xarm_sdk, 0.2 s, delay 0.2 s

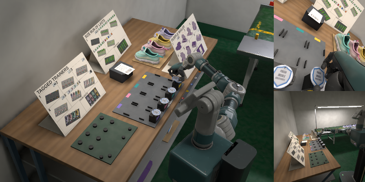R 581 -566 914, 0 -1 -100, 100 0 0, 26, tips 16 18 106, 16 76 108, 6 43 72, -10 41 64, -22 39 58. Base. Camera -296 718 2115, 52 -55 -65, -72 -69 0
arm.set_servo_cartesian([581.3, -566.4, 913.9, 179.9, 0.5, 89.9])
arm.set_gripper_position(231)
arm.move_thumb(16.2, 18.4, 106.5)
arm.move_index(16.1, 75.8, 107.8)
arm.move_middle(6.5, 43.1, 71.9)
arm.move_ring(-10.2, 40.7, 64.0)
arm.move_little(-21.6, 39.2, 57.7)
base.move(0.0, 0.0, 0.0)

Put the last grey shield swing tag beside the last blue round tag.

arm.set_servo_cartesian([577.0, -596.9, 898.5, 180.1, 0.4, 89.2])
arm.set_gripper_position(224)
arm.move_thumb(16.2, 18.4, 106.1)
arm.move_index(16.3, 75.5, 106.7)
arm.move_middle(6.4, 43.1, 71.8)
arm.move_ring(-10.2, 40.9, 64.0)
arm.move_little(-21.2, 39.2, 57.5)
base.move(0.0, -0.1, 0.0)
